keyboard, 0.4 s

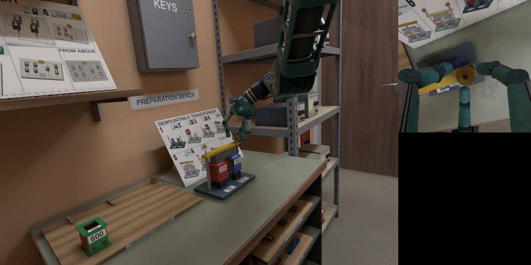R 127 203 875, -29 93 21, 95 30 -6, 42, tips 0 -29 153, 25 15 153, -26 15 152. Base. Camera 1203, -2 20 98, 99 11 0

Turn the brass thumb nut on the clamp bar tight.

> a2 f5 w2 k10 q6 l15 x1
